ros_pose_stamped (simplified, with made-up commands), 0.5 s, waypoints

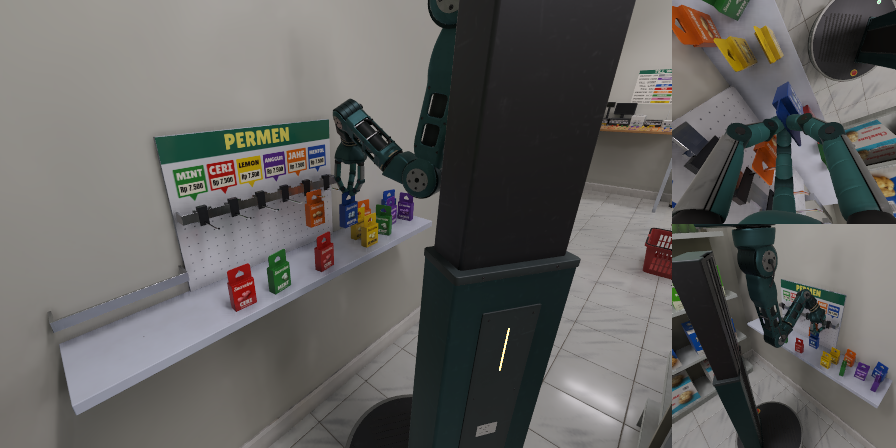R 381 145 220, 7 5 -100, -89 45 -4, 1, tips 0 -8 153, 10 6 153, -6 4 153. Base. Camera -556 385 508, 90 -19 -38, -21 -98 -3
pose: {position: {x: 0.3809, y: 0.1447, z: 0.2197}, orientation: {x: -0.525, y: 0.850, z: 0.001, w: 0.042}}
gripper: {position: 0.0012}
thumb: {thumb_x: 0.0000, thumb_y: -0.0078, thumb_z: 0.1526}
index: {index_x: 0.0100, index_y: 0.0058, index_z: 0.1530}
middle: {middle_x: -0.0064, middle_y: 0.0037, middle_z: 0.1532}
base: {forward: 0.0000, left: 0.0000, turn_left: 0.000}

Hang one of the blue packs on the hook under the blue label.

pose: {position: {x: 0.4048, y: 0.1417, z: 0.2348}, orientation: {x: -0.509, y: 0.861, z: 0.002, w: 0.002}}
gripper: {position: 0.0000}
thumb: {thumb_x: 0.0000, thumb_y: -0.0025, thumb_z: 0.1501}
index: {index_x: 0.0026, index_y: 0.0011, index_z: 0.1491}
middle: {middle_x: 0.0007, middle_y: -0.0008, middle_z: 0.1494}
